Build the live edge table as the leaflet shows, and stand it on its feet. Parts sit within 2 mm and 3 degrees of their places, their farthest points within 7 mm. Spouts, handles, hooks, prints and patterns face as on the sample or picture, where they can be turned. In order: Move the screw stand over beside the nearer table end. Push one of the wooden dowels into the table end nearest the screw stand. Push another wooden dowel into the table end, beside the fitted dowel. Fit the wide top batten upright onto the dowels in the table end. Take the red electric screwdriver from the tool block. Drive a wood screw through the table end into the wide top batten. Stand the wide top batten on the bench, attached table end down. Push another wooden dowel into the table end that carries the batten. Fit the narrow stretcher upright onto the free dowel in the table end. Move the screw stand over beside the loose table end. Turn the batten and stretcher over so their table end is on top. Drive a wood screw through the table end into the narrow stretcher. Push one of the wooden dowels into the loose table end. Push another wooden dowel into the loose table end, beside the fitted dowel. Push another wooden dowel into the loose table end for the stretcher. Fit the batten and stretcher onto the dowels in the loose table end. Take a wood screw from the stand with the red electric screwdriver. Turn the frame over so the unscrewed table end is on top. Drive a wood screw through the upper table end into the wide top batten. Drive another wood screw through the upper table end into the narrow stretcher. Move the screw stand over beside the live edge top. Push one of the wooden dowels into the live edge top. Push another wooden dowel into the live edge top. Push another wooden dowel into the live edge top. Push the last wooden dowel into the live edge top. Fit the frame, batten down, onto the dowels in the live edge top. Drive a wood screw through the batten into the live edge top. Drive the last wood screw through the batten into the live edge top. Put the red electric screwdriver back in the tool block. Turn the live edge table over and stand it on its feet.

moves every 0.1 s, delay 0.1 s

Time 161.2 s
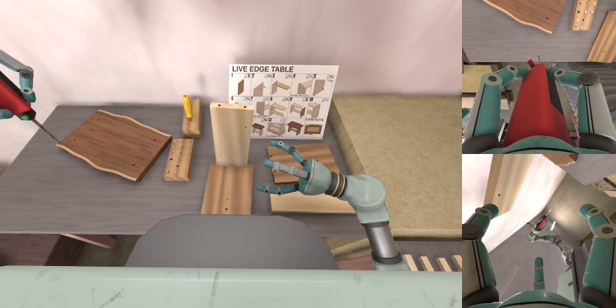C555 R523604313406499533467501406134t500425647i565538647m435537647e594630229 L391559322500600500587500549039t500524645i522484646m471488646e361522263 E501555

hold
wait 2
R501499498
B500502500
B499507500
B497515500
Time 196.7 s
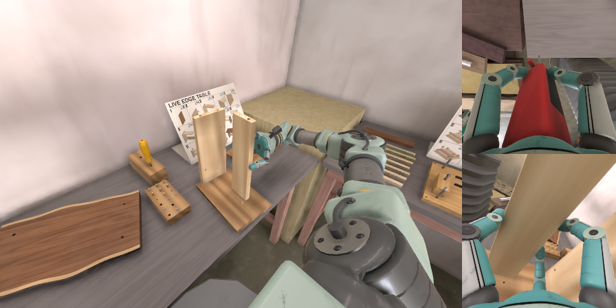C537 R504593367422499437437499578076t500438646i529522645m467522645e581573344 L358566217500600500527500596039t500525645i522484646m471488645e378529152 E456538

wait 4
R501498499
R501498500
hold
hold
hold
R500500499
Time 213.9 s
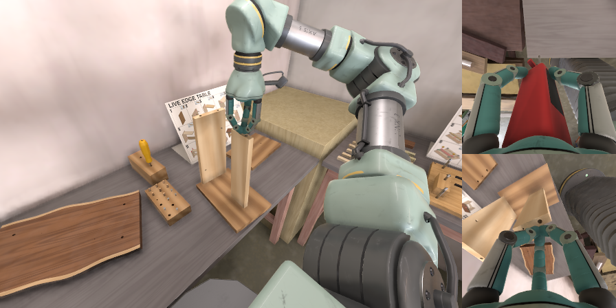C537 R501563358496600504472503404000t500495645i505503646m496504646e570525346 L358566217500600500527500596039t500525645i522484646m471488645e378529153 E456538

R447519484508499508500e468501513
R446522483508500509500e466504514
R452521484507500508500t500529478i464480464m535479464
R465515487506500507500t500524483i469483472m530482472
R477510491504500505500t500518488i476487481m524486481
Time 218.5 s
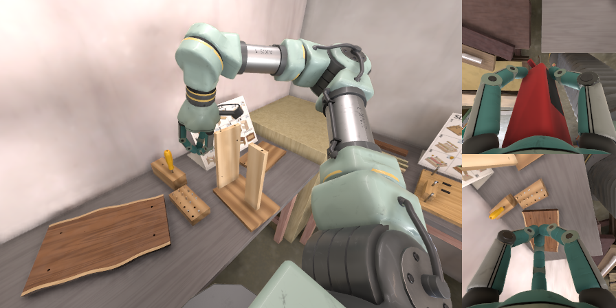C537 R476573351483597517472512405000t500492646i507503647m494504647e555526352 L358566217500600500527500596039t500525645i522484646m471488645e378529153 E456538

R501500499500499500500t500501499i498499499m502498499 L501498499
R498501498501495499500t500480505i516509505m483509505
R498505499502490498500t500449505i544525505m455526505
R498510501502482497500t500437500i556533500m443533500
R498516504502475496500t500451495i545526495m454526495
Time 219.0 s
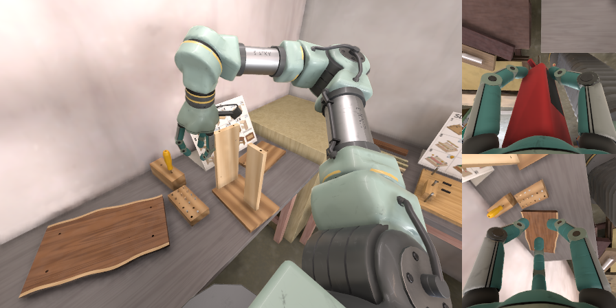C537 R475576351483597516487514402101t500439651i550528652m451529652e554527353 L358566217500600500527500596039t500525645i523485646m472488645e379529153 E456538

R498521506503467495500m475514494
R498524508504463494500t500492497i509506496
R497525507504461494500t500499499
R496525507504460494500m500500499
R496525506504460494500
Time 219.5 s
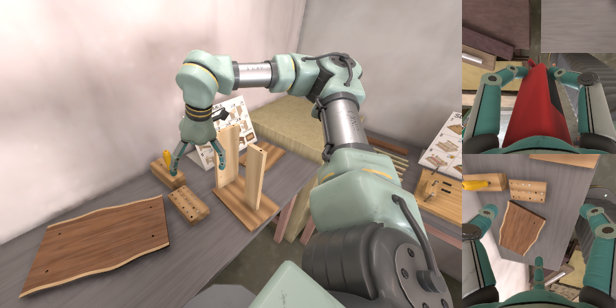C537 R473587354484598512540518410134t500425646i565537647m435537647e552531354 L358566217500600500527500596039t500525645i523485646m472488645e378529152 E456538

R496525506504460494500t500501500i499500500
R496525506504460494500e489504503
R496525506504460494500e488503503
R496525507504460494500
R496525506504460494500
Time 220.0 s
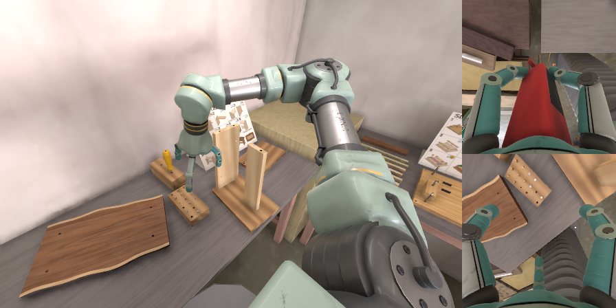C537 R470599357488599509588515454132t500426646i564537647m436537647e548533355 L358566217500600500527500596039t500525645i523485646m472488645e378529152 E456538

R496525507504460495500
R496525506504460495500
R497525506504460495500
R496524506503460495500
R496525507503460496500
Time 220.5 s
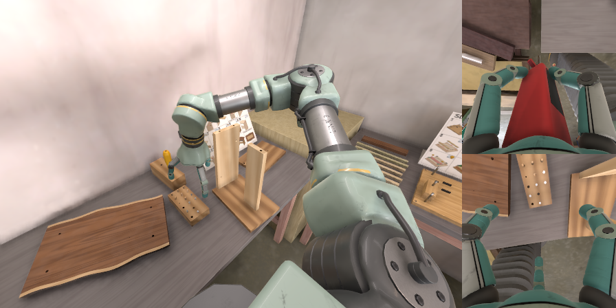C537 R468611360491599508598508517132t500426646i564537647m436537647e542537357 L358566217500600500527500596039t500525645i523485646m472488645e378529152 E456538

R496525507502460496500
R497525507501459497500
R496524506501459497500e485507502
R496525506501459498500e484509502
R496525507501460498500e483510502
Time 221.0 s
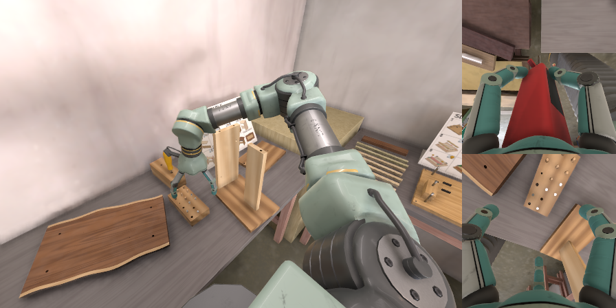C537 R465625363493600504563501578132t500426646i564537647m436537647e536540358 L358566217500600500527500596039t500525645i523485646m472488645e378529152 E456538

R497526507501460497500e483512502
R496525507501459497500e481511501
R496525506501459497500
R496525506501459498500
R496524506501460498500
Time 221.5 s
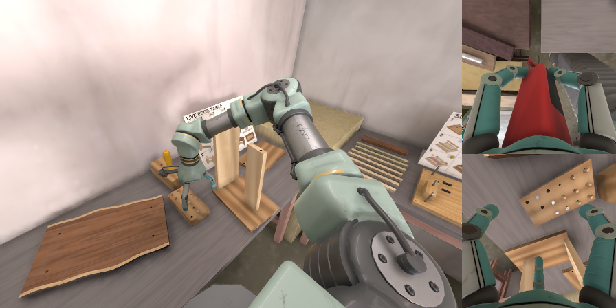C537 R463635366495600502509499600132t500426646i564537647m436537647e529545358 L358566217500600500527500596039t500525645i523485646m472488645e379529152 E456538

R496524507500460497500
R496525507500460497500
R496524506501460498500
R497522505501464498500
R498518504500470498500 Lt499468480i460522470m545525466
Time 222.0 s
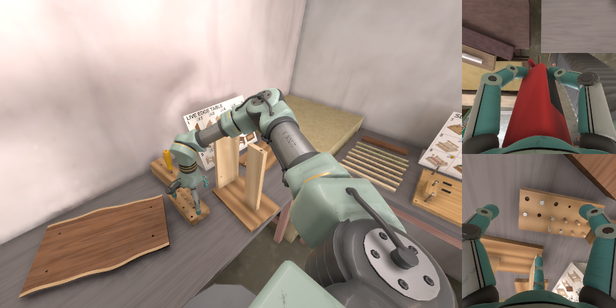C537 R461647369499600500449499586132t500426646i564537647m436537647e521552358 L358566217500600500527500596039t500525645i523485646m472488645e379529152 E456538

R498513503500478499500
R499508502500485500500
hold
R502500500
hold
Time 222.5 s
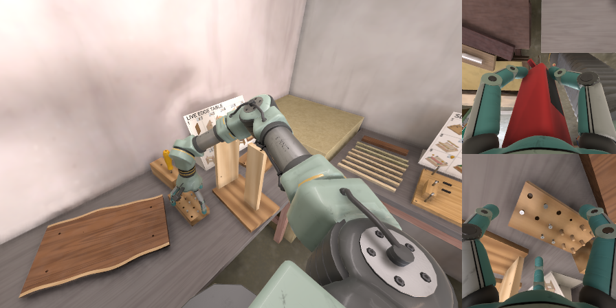C537 R460651370500600500431500572132t500426646i564537647m436537647e518554358 L358566217500600500527500596039t500525645i522485646m472488645e379529152 E456538

R502499500500500500500
hold
hold
R500503498
R499507497
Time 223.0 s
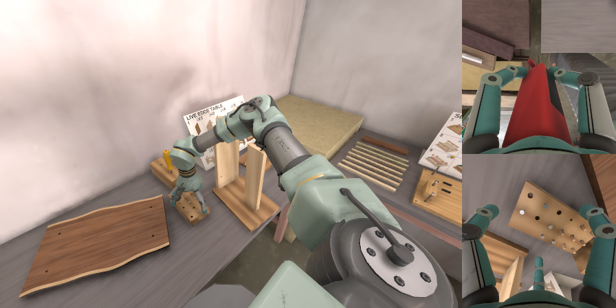C537 R459652370500600500431500572132t500426646i564537647m436537647e518554358 L358566217500600500527500596039t500525645i522485646m472488645e379529152 E456538

R498513497
R498515497
R499516498
R500515498
R501514499
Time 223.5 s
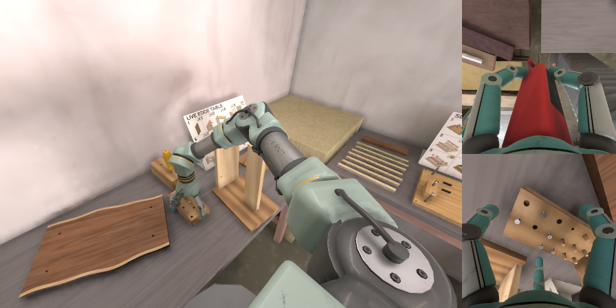C537 R458659369500600500431500572132t500426646i564537647m436537647e516559357 L358566217500600500527500596039t500525645i522485646m472488645e379529152 E456538

R502513499
R502510500
R502507500
hold
hold
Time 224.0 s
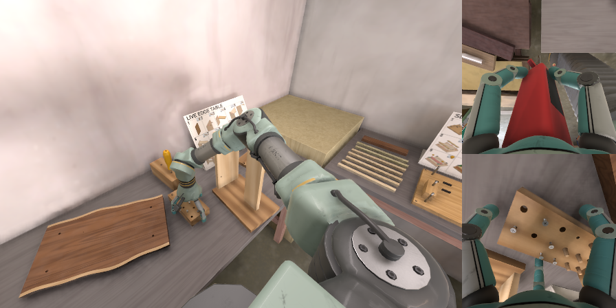C537 R458664369500600500431500572132t500426646i564537647m436537647e514563356 L358566217500600500527500596039t500525645i522485646m472488645e379529152 E456538

R501499500
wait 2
Rt500504500i496498500m504498500
Rt500505500i496497500
Ri496497500m504498500
Rt500503500i496497500m504498500
Ri496497500m504498500
Rt500502500i496498500m504498500
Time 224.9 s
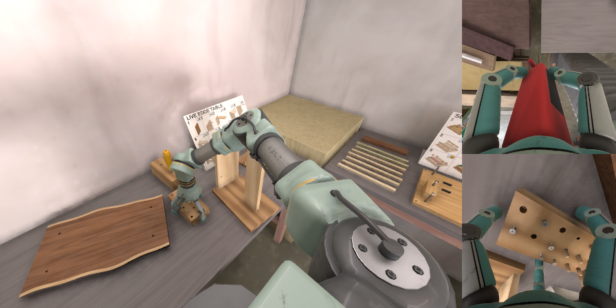C537 R458664369500600500431500572119t500432647i558533647m442534647e514563356 L358566217500600500527500596039t500525645i522485646m472488645e379529152 E456538

Rt500503500i496498500m504497500
Rt500503500i495498500m504497500
Rt500503500i495497500m504497500
Rt500503500i495497500m504498500
Rt500504500i496497500m504498500
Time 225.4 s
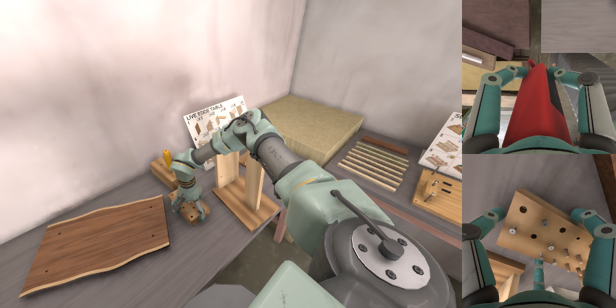C537 R458664369500600500431500572107t500436646i552530646m447530647e514563356 L358566217500600500527500596039t500525645i522485646m472488645e379529152 E456538

Rt500504500i499500500m501500500
Rt500504500
Rt500504500
Rt500504500i492495500m508496500
Rt500515500i477487498m523487498
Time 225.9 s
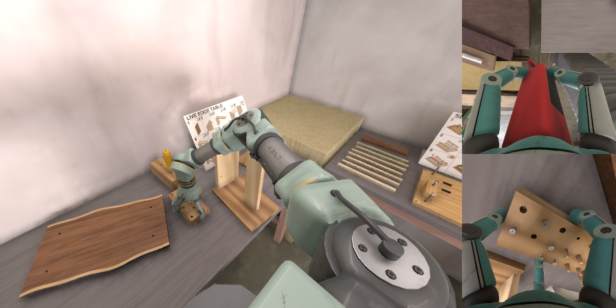C537 R458664369500600500431500572104t500440646i551530646m448530646e514563356 L358566217500600500527500596039t500525645i522485646m472488645e379529152 E456538

Rt500526498i464479493m536479494
Rt500530497i461478491m539478492
Ri462480491
Rt500529496m538481491
Ri462482491
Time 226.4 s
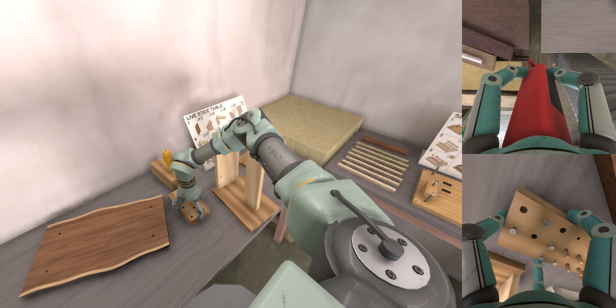C537 R458664369500600500431500572098t500443647i549526647m450527647e514563356 L358566217500600500527500596039t500525645i522485646m472488645e379529152 E456538

Rm539481491
hold
hold
hold
R501497499
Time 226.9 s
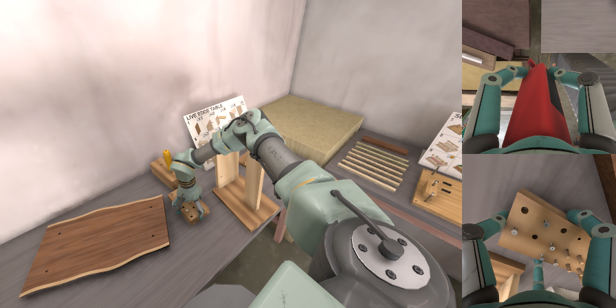C537 R458664369500600500431500572097t500444647i549527646m450527646e514563356 L358566217500600500527500596039t500525645i522485646m472488645e379529152 E456538

R501495499i461482490m539482491
R501492499
R502488500
R502484500
R502481500
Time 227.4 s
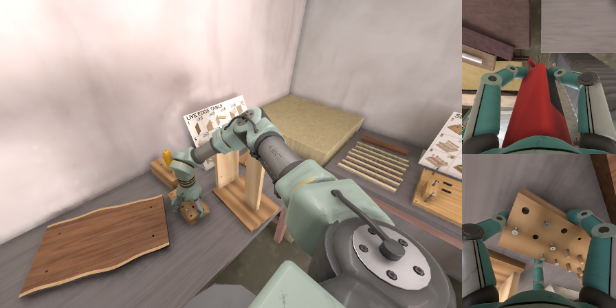C538 R459661369500600500431500572096t500445646i549527647m450527647e515561356 L358566216500600500527500596039t500525645i522485646m472488645e379529152 E456538

R501476499t500526497i460483491m540483491
R501473499
R501469499
R501466499
R501460500500502501500
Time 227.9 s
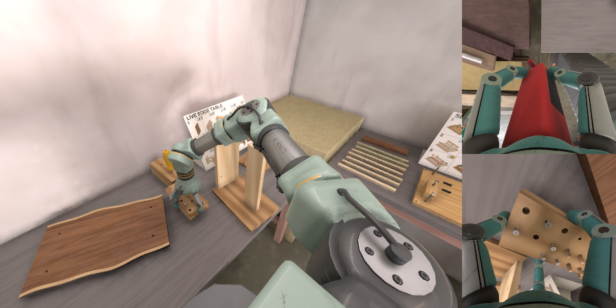C537 R458649369500600500431500572096t500445647i549527647m450528647e518553357 L358566216500600500527500596039t500525645i522485646m472488645e379529152 E456538

R501455499500503501500t500525497i459483490m540482491
R500450499500504501500
R500447499500505500500
R500445499500505500500
R499444499500505500500e502469495
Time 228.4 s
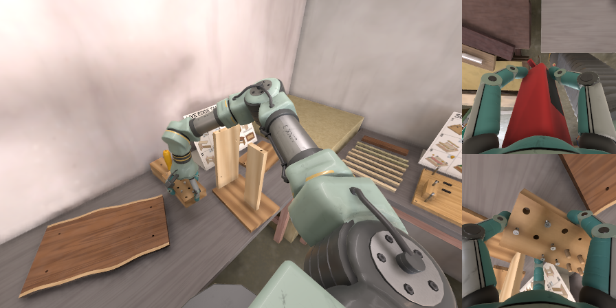C537 R458627369500600499436501577096t500446647i549528647m450528647e522540357 L358566216500600500527500596039t500525645i522485646m472488645e379529152 E456538

R499444498501505501500t500524497i458483490m542483491e502468494
R499444498501506501500e501469493
R500445498500506501500e501471492
R500445499500506501500
R500445499500505500500
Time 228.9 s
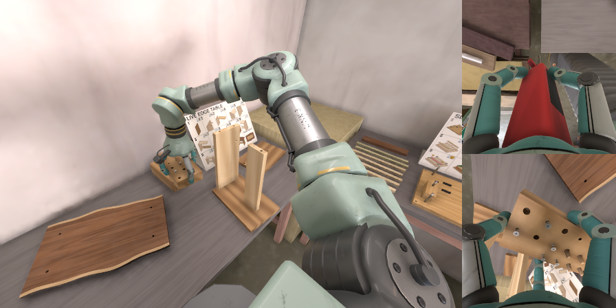C537 R457605369499600499442500582096t500446647i549528647m450529647e524526353 L358566216500600500527500596039t500525645i522485646m472488645e379529152 E456538

R500445499500506500500
R501445500500507500500
R503446501500508501500
R508448505500511501500
R515452510500514501500t500522497i458483489m543483490
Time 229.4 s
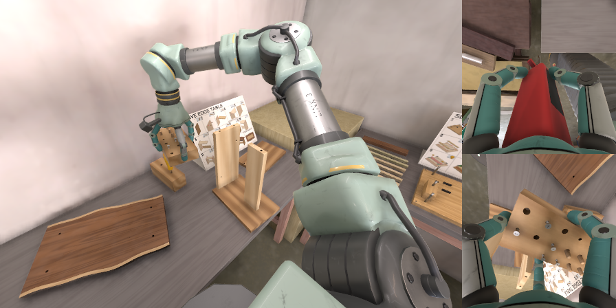C537 R457581369499600499451501587096t500446647i549528647m450529647e526514349 L358566217500600500527500596039t500525645i522485646m472488645e379529152 E456538

R524458515500518501500e511488495
R531465519500520500500e516495498
R537475522500521500500i458484490m542483491e519499500
R541483525500522500500e522503502
R545490525500521500500e526508504
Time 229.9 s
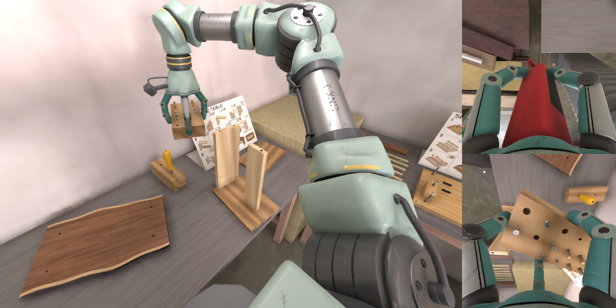C537 R468565377498600498479501598097t500446647i549528647m450529647e535511347 L358566217500600500527500596039t500525645i522485646m472488645e379529152 E456538

R545494523500520500500
R532497514501513500500
R516498506
hold
Rt500521497m543484490
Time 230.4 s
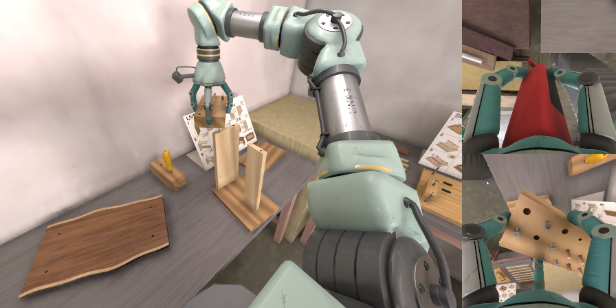C538 R482564385498600498501502600097t500446647i549529647m450529647e543513348 L358566217500600500527500596039t500525645i522485646m472488645e378529152 E456538

hold
hold
hold
R502497498
hold
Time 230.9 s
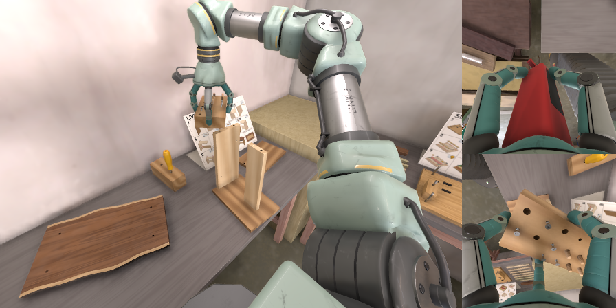C538 R482564385498600498501502600097t500446647i549529647m450529647e543513348 L358566217500600500527500596039t500525645i522485646m472488645e378529152 E456538

R501497498t500520498i458485490m543485491
hold
hold
R519497506501508499500
R537498514500515499500
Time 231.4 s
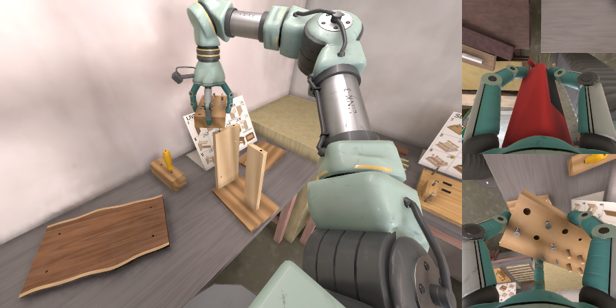C537 R482564384498600498501502600097t500446647i549529647m450529647e544513348 L358566217500600500527500596039t500525645i522485646m472488645e378529152 E456538

R550500519500519500500e528513502
R552502518500518500500
R551507517501517500500
R549511516501516499500e527519501
R547515515501515499500t500518498i458485490m543486491e525522502
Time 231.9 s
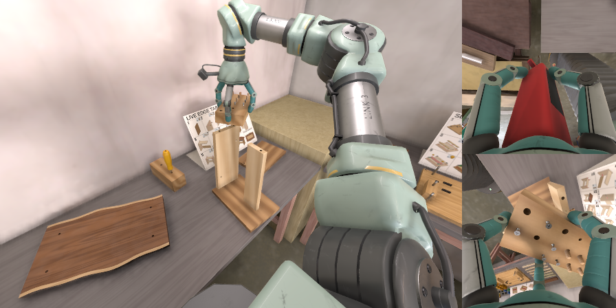C538 R503566393498600498529502596097t500446647i549529647m450530647e559520348 L358566217500600500527500596039t500525645i522485646m472488645e378529152 E456538

R546517514501514499500
R544521513501513499500
R542524512501512499500e521524500
R538529511501510499500
R533534510500508499500
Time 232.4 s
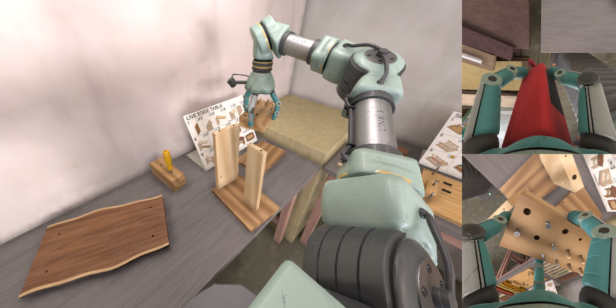C538 R524577400499600499549501587097t500446647i549529647m450530647e571531347 L358566217500600500527500596039t500525645i522485646m472488645e378529152 E456538

R528539509501506499500
R525542508501506499500
R523544508501505499500
R523544507501505500500
R523544507501505500500
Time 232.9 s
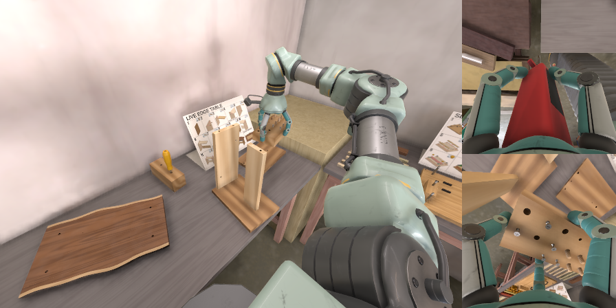C538 R536597405500600499558501582097t500446647i549529647m450530647e577542347 L358566217500600500527500596039t500525645i522485646m472488645e378529152 E456538

R524543507501505500500t500517498i458486490m544486490
R524543508501505499500
R524543508501505499500
R523544507501504499500
R523544507502504500500
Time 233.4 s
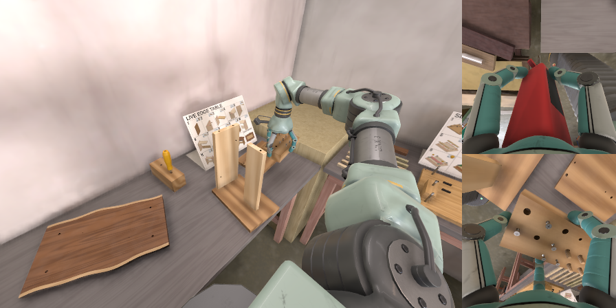C538 R547619409500600499564501577097t500446647i549529647m450530647e578550347 L358566217500600500527500596039t500525645i522485646m472488645e378529152 E456538

R523544507502505500500
R523543508501505499500
R522542508501505499500t500516499i457487490
R521541507501504499500
R518539505502504499500
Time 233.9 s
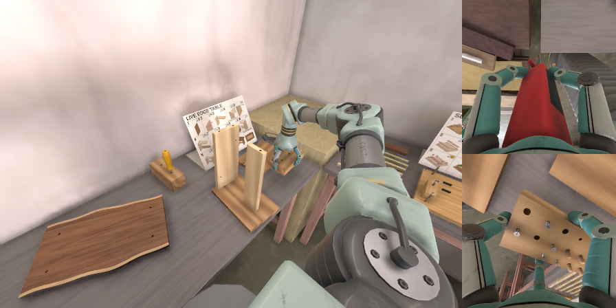C538 R557641413500600499570500572097t500446647i549529647m450530647e574558349 L358566217500600500527500596039t500525645i522485646m472488645e378529152 E456538

R514535503
R508528502501502500500
R505520500
R502513499
R501507498501500499500m544487491
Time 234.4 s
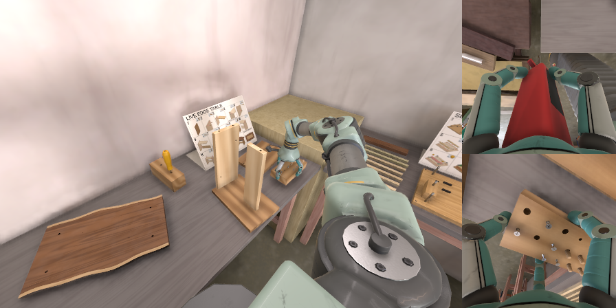C538 R562656415500600500572500569097t500446647i549529647m450530647e568567351 L358566217500600500527500596039t500525645i522485646m472488645e378529152 E456538

hold
R500498499
hold
hold
hold
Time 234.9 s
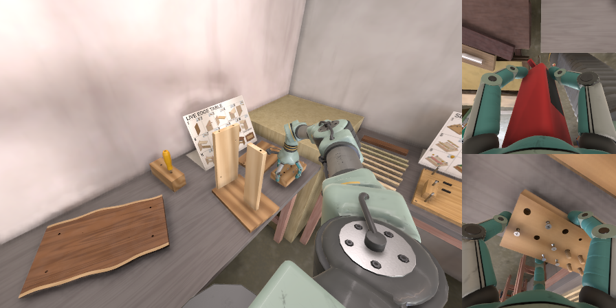C538 R562658415500600500572500569097t500446647i549529647m450530647e567568351 L358566217500600500527500596039t500525645i522485646m472488645e378529152 E456538

Rt500515499i456488490m544487490
R499496498
R498496498
Rm544488490
hold
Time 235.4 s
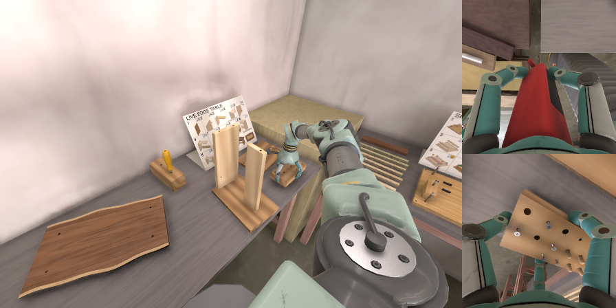C538 R562658415500600500572500569097t500447647i549530647m450530647e567568351 L358566217500600500527500596039t500525645i522485646m472488645e378529152 E456538

Rt500514498
hold
hold
R500499498t500514499
R499502498
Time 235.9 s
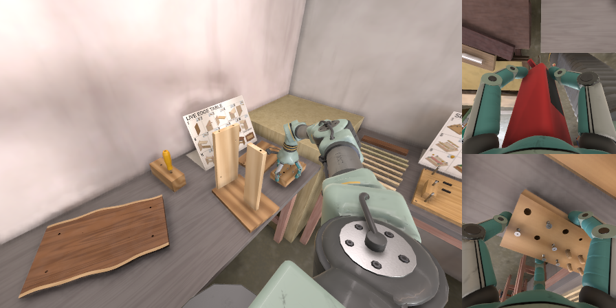C538 R562658415500600500572500569097t500447647i549530647m450531647e567568351 L358566217500600500527500596039t500525645i522485646m472488645e378529152 E456538

R499506497500499499500
R498509497
R498509498
R499507498
R500504498
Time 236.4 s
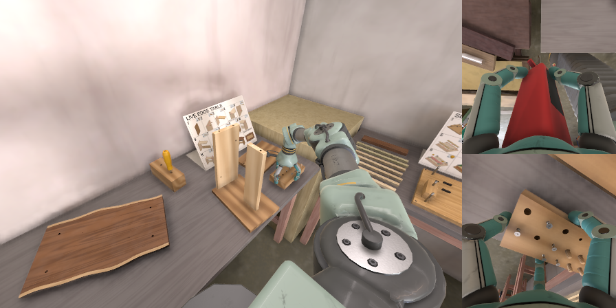C538 R561662415501600500572500570097t500447647i549530647m450531647e565571352 L358566217500600500527500596039t500525645i522485646m472488645e378529152 E456538

R500503498
R500501499
R500500499500500500500
hold
Rm545488490
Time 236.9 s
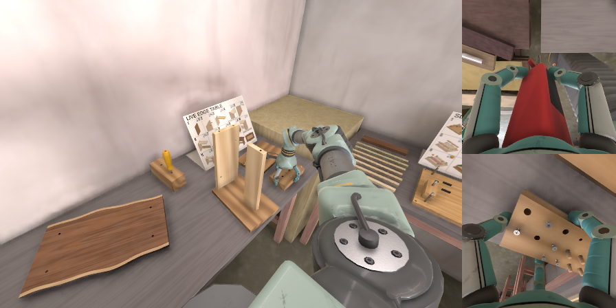C537 R561664415501600500572500570097t500447647i549530647m450531647e563573353 L358566217500600500527500596039t500525645i522485646m472488645e378529153 E456538

hold
hold
hold
R501501498t500507500i478491498m522491499
Rt500501500i500500501m500500501
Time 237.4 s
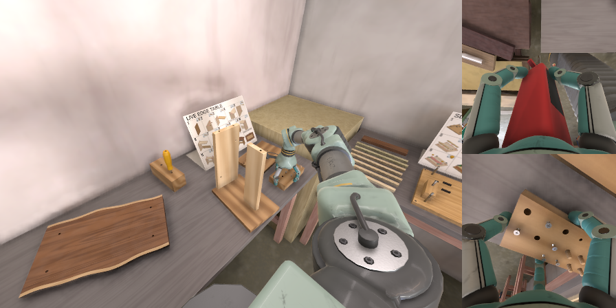C537 R561664415501600500572499570097t500447647i549530647m450530647e563573353 L358566217500600500527500596039t500525645i522485646m472488645e378529153 E456538

Rt500499500i501501500m499501500
Rt500498500i502502500m498502500
Rt500496500i502502500m498502500
R501500498500500501500t500489500i506504500m494504500
Rt500484500i512507500m488506500
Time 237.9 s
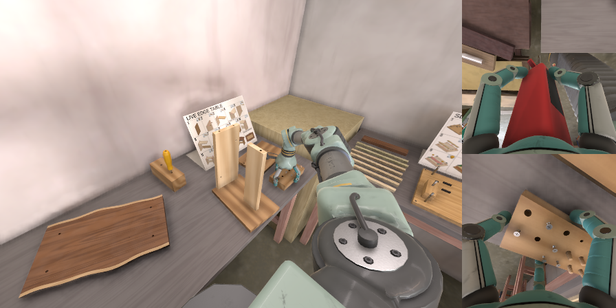C538 R561665415501600500572500570107t500441647i553532647m445533647e563573352 L358566217500600500527500596039t500525645i522485646m472488645e378529152 E456538

Ri509504500m491504500
R500497498500500500500m496501499
hold
R500498499
hold
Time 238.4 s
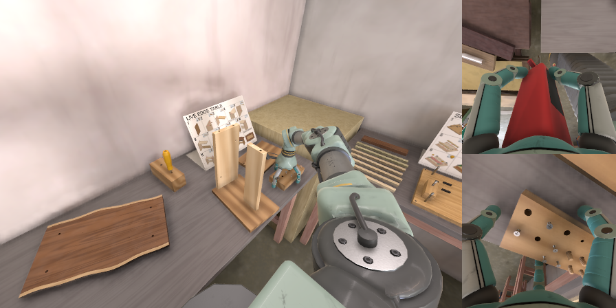C537 R561665415500600500572500570128t500428647i562536647m438536646e563573352 L358566217500600500527500596039t500525645i522485646m472488645e378529152 E456538

hold
hold
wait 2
R500497498
R500495498
R501492498
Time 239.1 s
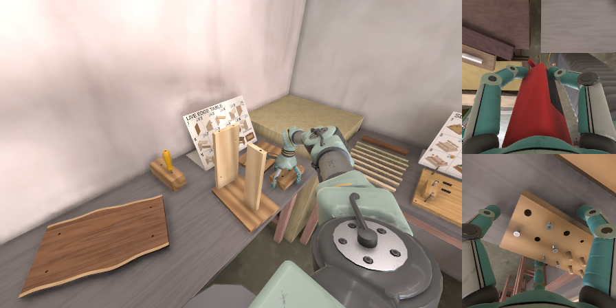C537 R561664415500600500572500570128t500428647i562536647m438536646e563573352 L358566217500600500527500596039t500525645i522485646m472488645e378529152 E456538

R501487498
R501475499
R500462499
R500447499e518466497
R500438498e519463495
